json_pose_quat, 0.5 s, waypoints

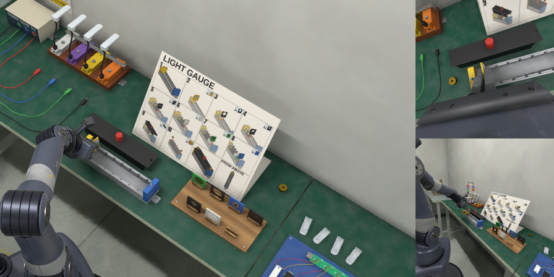R 331 282 79, 59 24 -77, 38 -93 0, 5. Base. Camera -32 -671 1536, 38 45 -81, 84 -54 9
{"arm": {"position": [0.331, 0.282, 0.079], "rotation": [0.063, -0.924, -0.182, -0.331], "gripper": 0.005}, "base": [0.000, 0.000, 0.000]}

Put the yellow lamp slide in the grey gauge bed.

{"arm": {"position": [0.332, 0.282, 0.062], "gripper": 0.001}}
